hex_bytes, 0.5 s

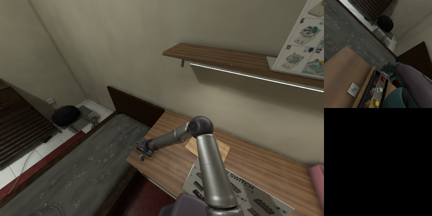R -144 847 401, 4 100 8, -86 -1 51, 96, tips 15 -22 118, 21 117 117, 4 118 118, -13 113 118, -28 110 98. Base. Camera 895, 0 69 73, 100 0 0

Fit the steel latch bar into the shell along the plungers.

7EF7FF82F7F58A980F000800800800800800800800800800800800800800800800800800800
